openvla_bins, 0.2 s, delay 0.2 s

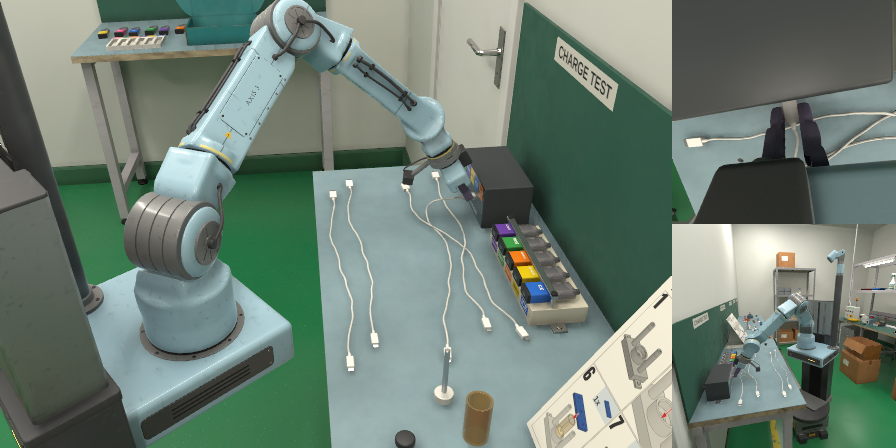R 274 -72 1335, 53 69 49, 7 54 -84, 14. Base. Camera 1525, -3 -84 -54

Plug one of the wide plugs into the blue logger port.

128 128 128 128 128 128 104 128 128 128
